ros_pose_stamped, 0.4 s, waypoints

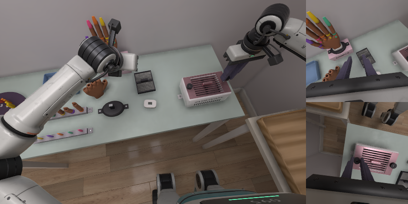R 548 -147 118, 0 1 -100, -17 99 1, 25. L 591 267 181, 55 -11 -83, -19 -98 0, 40. Camera 214 187 642, 42 -2 -91, -7 -100 -2
right_pose: {position: {x: 0.5475, y: -0.1468, z: 0.1177}, orientation: {x: -0.084, y: 0.996, z: 0.003, w: 0.001}}
right_gripper: {position: 0.0248}
left_pose: {position: {x: 0.5914, y: 0.2670, z: 0.1808}, orientation: {x: 0.952, y: -0.092, z: 0.292, w: 0.029}}
left_gripper: {position: 0.0395}

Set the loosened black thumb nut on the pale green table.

right_pose: {position: {x: 0.5231, y: -0.1419, z: 0.1376}, orientation: {x: 0.219, y: 0.976, z: 0.001, w: 0.001}}
right_gripper: {position: 0.0000}
left_pose: {position: {x: 0.5912, y: 0.2669, z: 0.1812}, orientation: {x: 0.952, y: -0.092, z: 0.292, w: 0.029}}
